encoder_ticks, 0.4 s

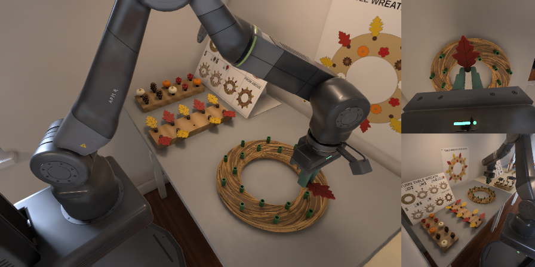R joints 35 43 75 0 61 66, 489 -382 126, 0 1 -100, -98 19 0, 13. Torso joints 425. Base. Camera 71 -503 618, 46 58 -67, 77 -64 -3
2447,2538,2902,2053,2742,2795,13,425,0,0,2048

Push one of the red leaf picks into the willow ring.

2483,2596,2852,2047,2732,2766,10,425,0,0,2048
